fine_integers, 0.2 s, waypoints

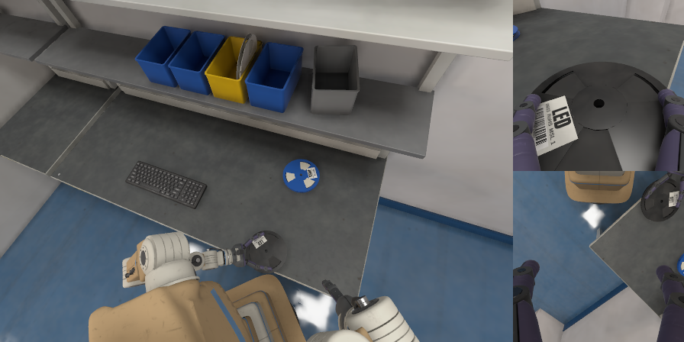R 346 5 492, 0 0 -100, 0 100 0, 126, tips 0 -74 146, 0 74 147. L 243 285 23, 92 -18 -35, -19 -98 0, 126, tips 0 75 146, 0 -74 147. Camera 258 85 1105, 8 47 -88, 92 -38 -12
34626,505,49183,16,-31396,22,12610,0,-7438,14612,0,7362,14674,24250,28493,2275,24826,-2335,17270,12610,0,7483,14591,0,-7385,14688

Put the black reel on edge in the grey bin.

34651,523,49190,21,-31407,10,12610,0,-7436,14613,0,7360,14675,20379,29210,1731,24891,-2350,17100,12610,0,7392,14685,0,-7311,14688
